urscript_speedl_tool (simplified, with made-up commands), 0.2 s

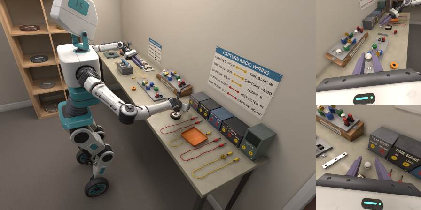R 244 767 1095, 43 56 71, 85 0 -52, 52. L -93 654 1499, 72 53 -44, -52 0 -86, 24. Base. Camera 818, 4 57 82, 100 -7 0

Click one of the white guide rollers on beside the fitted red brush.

right: speedl(in_tool([-0.059, 0.001, 0.059, 0.00, 0.00, 0.00]), a=5)
right: rq_move(150)
left: speedl(in_tool([0.000, 0.000, 0.000, 0.00, 0.00, 0.00]), a=5)
left: rq_move(254)
set_base([0.000, 0.000, 0.00])
